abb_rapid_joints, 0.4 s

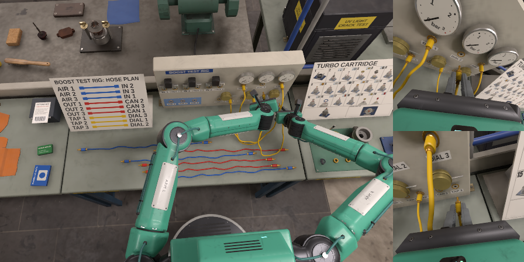R joints 89 59 -118 101 -155 38 -94, 703 -381 95, 76 0 -65, -3 -100 -3, 13. L joints 96 -14 -111 68 -133 52 -63, 706 -268 213, 74 -30 -60, -3 -91 42, 14. Torso joints 740. Base. Camera 152 86 1270, 37 -3 -93, -8 -100 0
T_ROB_R: MoveAbsJ [89.4,59.5,-117.7,100.8,-154.6,37.6,-94.5], vmax, fine, tool0;
T_ROB_R: g_MoveTo 13.5;
T_ROB_L: MoveAbsJ [95.7,-13.6,-110.8,67.7,-133.4,52.4,-63.1], vmax, fine, tool0;
T_ROB_L: g_MoveTo 13.5;
Set_torso [740.0];
Set_base [0.0,0.0,0.0];

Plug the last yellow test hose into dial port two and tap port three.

T_ROB_R: MoveAbsJ [87.8,55.7,-117.1,95.0,-153.6,35.3,-94.6], vmax, fine, tool0;
T_ROB_R: g_MoveTo 0.2;
T_ROB_L: MoveAbsJ [93.8,-15.5,-111.1,59.9,-131.4,48.7,-67.7], vmax, fine, tool0;
T_ROB_L: g_MoveTo 0.0;
Set_base [0.2,0.0,0.0];
